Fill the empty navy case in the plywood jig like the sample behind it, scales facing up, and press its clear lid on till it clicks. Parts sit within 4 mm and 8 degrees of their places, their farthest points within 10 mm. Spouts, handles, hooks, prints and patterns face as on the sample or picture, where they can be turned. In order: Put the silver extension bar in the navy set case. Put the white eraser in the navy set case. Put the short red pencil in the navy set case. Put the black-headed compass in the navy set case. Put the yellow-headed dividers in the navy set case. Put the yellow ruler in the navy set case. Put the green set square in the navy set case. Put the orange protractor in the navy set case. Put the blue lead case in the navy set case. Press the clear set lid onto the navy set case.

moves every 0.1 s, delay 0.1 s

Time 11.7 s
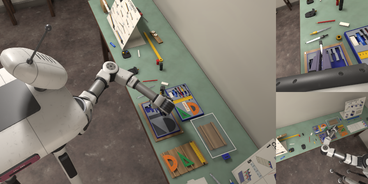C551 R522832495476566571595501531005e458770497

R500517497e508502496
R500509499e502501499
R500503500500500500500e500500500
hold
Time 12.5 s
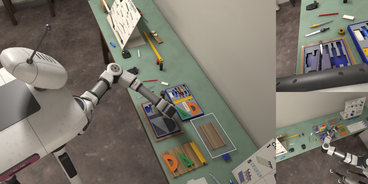C551 R522840493473566570594500535005e463771495

R501511495e506499497
R500509497e506498497
R500507499e505494498
R500504500
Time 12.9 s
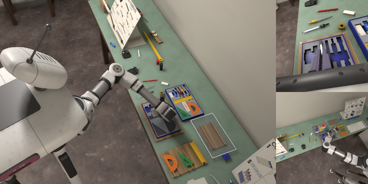C551 R523844491474567570594499535005e465770494

hold
hold
R500500500501500500508
hold
R500500500500500500500
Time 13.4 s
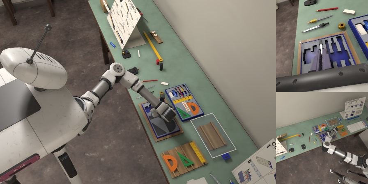C551 R523845492474566570594499535005e466769494

R500500500
R500499500
R500494500e501493500
R500487500500500500540e500483501
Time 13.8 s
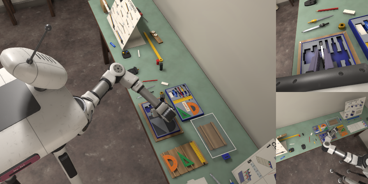C551 R523844491474566570594499535013e466769494

R500475501500501500540
R500463502500504500540e500449498
R499455505500509500538e494434497
R500449508500514500500
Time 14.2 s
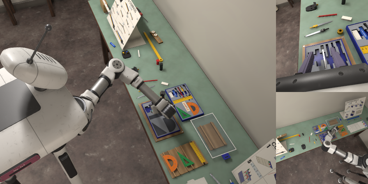C551 R523835492477566571595499532056e466757494

R499450509500517501500
R499451510500518501500e463466506
R500454510500518500500
R500456509500518500500e459477505
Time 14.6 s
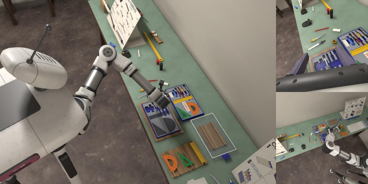C551 R522813495494566575600500509080e456736494

R500460509500519500500e456492508
R500464509500519500500e454506511
R500467510501518500500e456510510
R500470510501518500500e458510507
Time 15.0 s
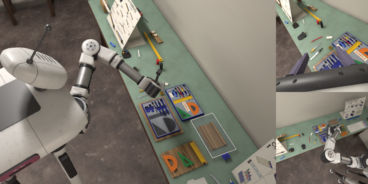C551 R522795499514566574598500481080e437731497

R500474509500519500500e458512505
R500478509500519500500e459509502
R500483509500518500500
R500487509500518499500
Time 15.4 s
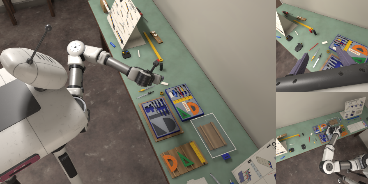C551 R522784503534566567589500455080e419735499

R500492509500519499500
R499497508500519500500
R499503508500519500500
R500507508500519499500
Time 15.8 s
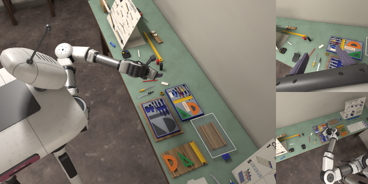C551 R522780507551565556574500432080e404739498

R499511508500518499500
R499514508500518500500e477515496
R499518508500519500500e480513495
R499522508500519499500
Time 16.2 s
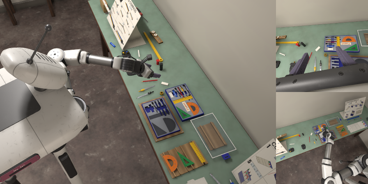C551 R522784510564565540553500415080e393746496

R499525509500518499500
R499527508500519499500
R499530507500519500500
R499532507500518500500
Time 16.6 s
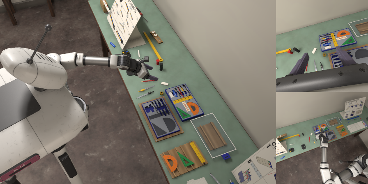C551 R521795514574564521527500404080e387753495

R499531507500517500500
R498527506500515500500
R499519504500511500500
R500512502500507500500
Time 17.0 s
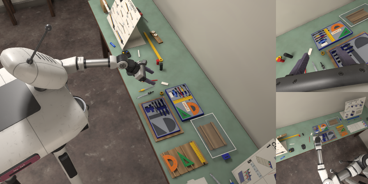C551 R520807517577564502504500400080e387765495

R500505500
R500501500501501500500
hold
R500500500
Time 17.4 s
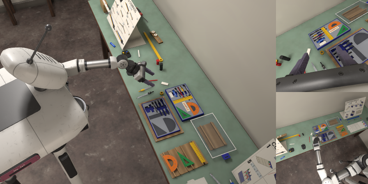C551 R520810517577564498497500400080e387769495

hold
R500501497499501500500e502494501
R502501492498504500500e503487502
R504501487498506500500e505476504
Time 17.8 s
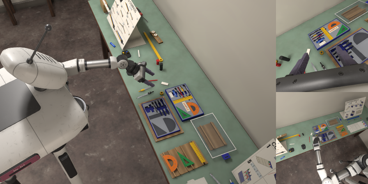C551 R521811516577564496496499400080e388768495

R505502485498506499500
R503502487498504499500
R502501493498502500500e509456501
R501500498e511445501
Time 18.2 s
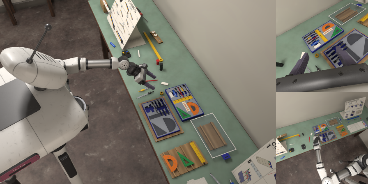C551 R522812511577563488488496401080e389764496

Re508473500
R500500499
hold
hold
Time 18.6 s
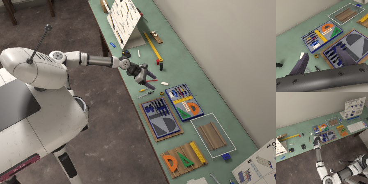C551 R522811511576564488488496401080e392750496

R501501501500499499500
R502502504500496498500
R504504507501492497500
R506505509502489495500
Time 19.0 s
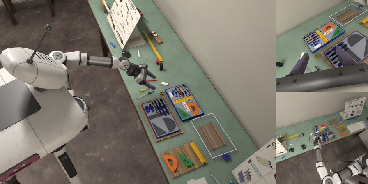C551 R523812512578562492492496400080e392750496

R508507511502486494500
R508508512502484494500
R508507513502483494500e561431490
R508505516503482494500e562449489
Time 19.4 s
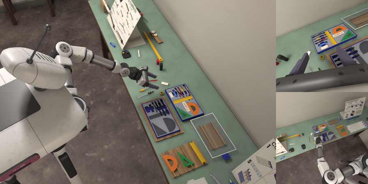C551 R527815516583555509512499401080e402734496

R508506519503481495500e552472492
R508508518502481496500e542488496
R509508516502482497500e535497499
R509509515502482498500e531503501
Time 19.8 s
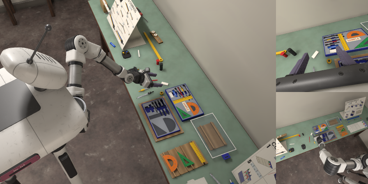C551 R530818523581548533538500408080e424720493

R509510516501481499500e529506501
R509510516499481500500e527508501
R509510515498481502500e526508500
R509509515498482503500e525509500
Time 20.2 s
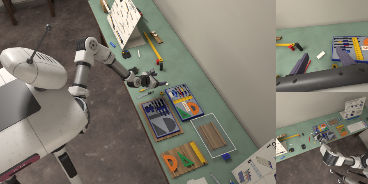C551 R534822530570547554562499421080e436722493

R508510514497482503500e524510500
R508510515496482503500e523510499
R508510515495482504500e521513500
R508510515495483504500e518516501
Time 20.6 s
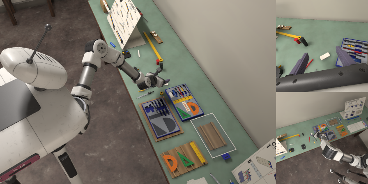C551 R538826537551553568580499440080e447726493

R508510514494483504500e517518502
R508512513493484503500e515522503
R506521511494487503500e510531507
R504529508496490502500e505541510
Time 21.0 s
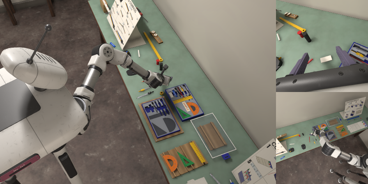C551 R541831543531562572592499461080e454734494

R502526504498494501500e500536509
R500517501e497524506
R500507500
hold
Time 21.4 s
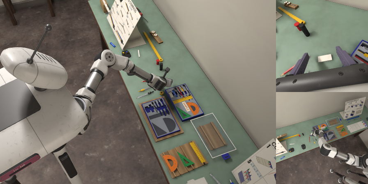C551 R542840544524564573595500468080e455748498

hold
hold
R500504499500501500484
R501507498e496511503
R501510498e494516504
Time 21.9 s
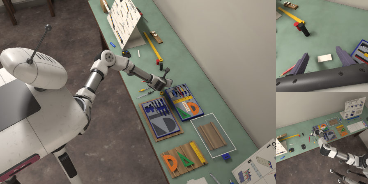C551 R542841544525564573595500467080e454749498

R501511499e496516503
R501510499e497513502
R500507500e497511502
R500504500e498507501
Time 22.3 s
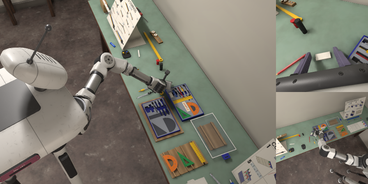C551 R542845543525564572594500467064e453756499

Re497504501
R501500500500501500500
R500499500500501500479
hold
